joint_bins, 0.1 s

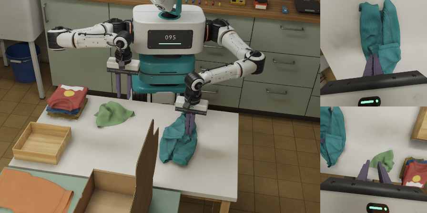R joints 105 54 -85 122 107 -100 83, 361 -211 162, 0 0 -100, -23 -97 0, 31. L joints 89 21 -91 90 90 -88 52, 472 62 39, 0 0 -100, -28 -96 0, 3. Torso joints 285. Base. Camera 1839 -202 1184, -80 8 -59, 7 100 3

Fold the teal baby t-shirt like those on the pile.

128 128 128 128 128 128 128 61 128 130 130 129 129 128 127 10 128 128 128 128
